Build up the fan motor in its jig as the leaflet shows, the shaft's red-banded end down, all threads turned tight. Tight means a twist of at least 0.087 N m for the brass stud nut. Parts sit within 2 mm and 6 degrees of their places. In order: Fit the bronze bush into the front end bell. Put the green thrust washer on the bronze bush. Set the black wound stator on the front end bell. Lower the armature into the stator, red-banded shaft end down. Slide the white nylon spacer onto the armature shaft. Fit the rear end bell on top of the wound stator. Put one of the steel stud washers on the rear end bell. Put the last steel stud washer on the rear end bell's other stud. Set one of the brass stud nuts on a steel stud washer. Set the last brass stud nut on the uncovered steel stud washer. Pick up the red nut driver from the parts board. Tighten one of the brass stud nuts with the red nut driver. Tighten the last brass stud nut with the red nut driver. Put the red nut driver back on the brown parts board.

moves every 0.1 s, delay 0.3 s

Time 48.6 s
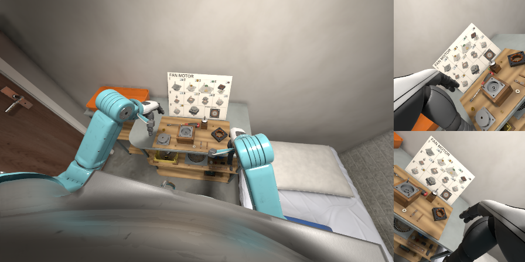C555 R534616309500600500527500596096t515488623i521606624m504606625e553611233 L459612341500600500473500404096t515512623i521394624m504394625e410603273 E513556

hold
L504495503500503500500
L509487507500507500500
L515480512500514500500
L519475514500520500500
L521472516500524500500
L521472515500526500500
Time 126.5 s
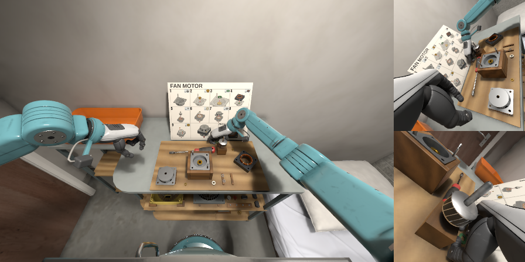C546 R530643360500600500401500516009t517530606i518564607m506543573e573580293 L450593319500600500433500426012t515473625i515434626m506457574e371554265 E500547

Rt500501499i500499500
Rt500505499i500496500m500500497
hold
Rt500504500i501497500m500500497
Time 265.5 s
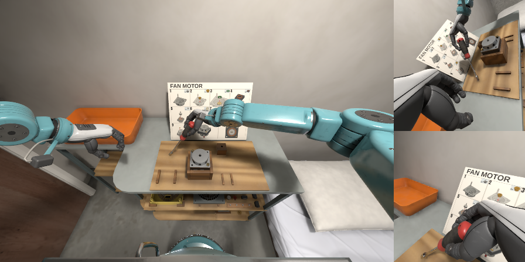C546 R493600349446584491483500599028t516523625i524566626m507567625e589553299 L430593319500600500433500426031t515476624i524430625m506430625e364538250 E500547

R472492494504500483500e452477508
R471494494504500483500e450481504
R473496494503500484500
R475497495503500486500
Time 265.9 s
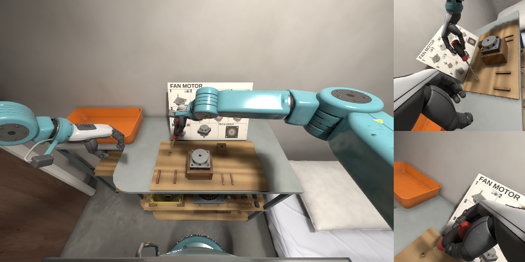C546 R483596348468595495483500599028t516523625i524566626m507567625e573544305 L430593319500600500433500426031t515476624i524430625m506430625e364538250 E500547

R479499496503500489500e463501495
R484500497502500491500e470505495
R491501498501500495500
hold
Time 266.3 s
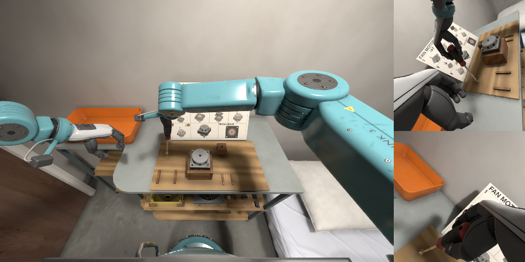C546 R472594346491600498483500599028t516523625i524566626m507567625e552537306 L430593319500600500433500426031t515476624i524430625m506430625e364538250 E500547

hold
hold
R496501498
R493502496e492508499
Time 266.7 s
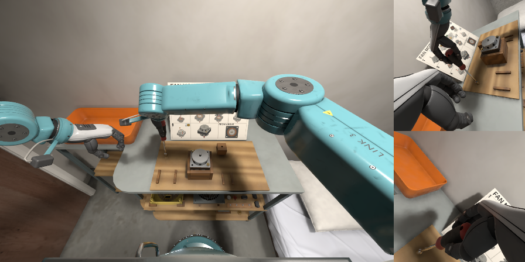C546 R468594345500600500483500599028t516523625i524566626m507567626e544539305 L430593319500600499433500426031t515476624i524430625m506430625e364538250 E500547

R491503495e492511498
R492504496e492511498
R495508497e495511498
R499512499e498513499
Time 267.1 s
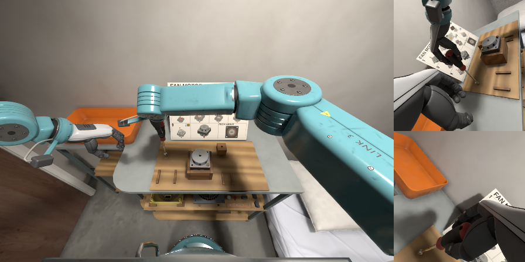C546 R466595344500600500483500599028t516523625i524566626m507567625e543540305 L430593319500600500433500426031t515476624i524430625m506430625e364538250 E500547

R500514500e499514499
R500514500e499514499
R500514500
R501512500t500505499i499496499m500498499
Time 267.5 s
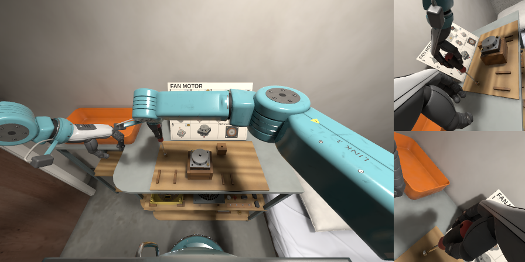C546 R464597343499600500483500599027t516524625i524566626m507566625e541544304 L430593320500600500433500426031t515476624i524430625m506430625e364538250 E500547

R501508500
hold
hold
hold
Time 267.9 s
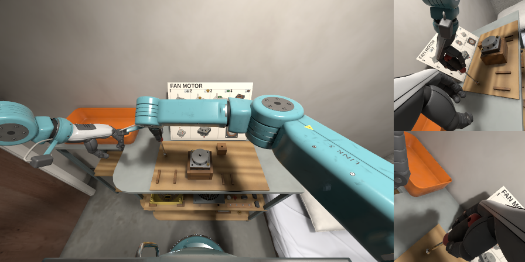C546 R464602343499600500483500599023t517527624i524564625m507565625e541549304 L430593319500600500433500426031t515476624i524430625m506430625e364538250 E500547

Rt501507499i499495499m500498500
R500500500t501512497i499493498m500495499
R500495500500499500500t501514496i499492498m499495498
R502488500500495500500t501514496i499491498m499494498
R509481498500484500500
R516478496500473500500 L500500500
R521478494500463500500m500495498
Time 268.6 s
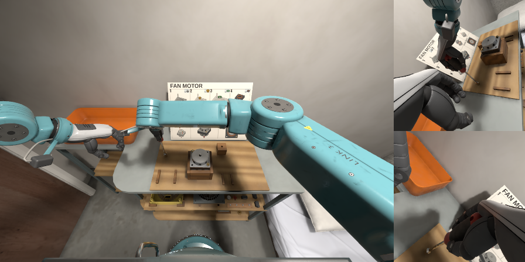C546 R464602343499600500483500598019t516529624i524563625m506563624e541549304 L430593319500600500433500426031t515476624i524430625m506430625e364538250 E500547

R523479493500457500500e548490504
R523480494500454500500
R521481494500453500500
R520483494499453501500
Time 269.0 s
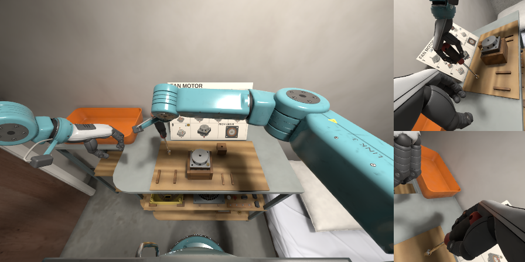C546 R470594341500600500449500586019t516529624i524563626m506562624e555546306 L430593319500600500433500426031t515476624i524430625m506430625e364538250 E500547

R520484495499453501500
R521484495499453500500
R521483494500452500500
R522482493499452500500
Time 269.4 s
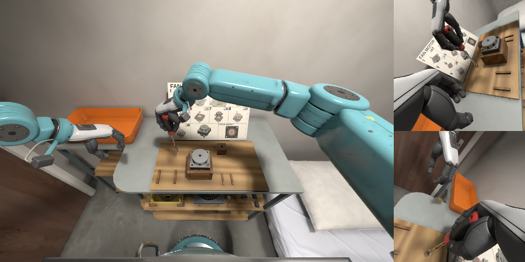C546 R479586338500600500407500536019t516529624i524563626m506562624e569544306 L430594320500600500433500426031t515476624i524430625m506430625e364538250 E500547

R523481492499453500500
R522481492499459499500
R520483493499467499500
R515490495499478499500
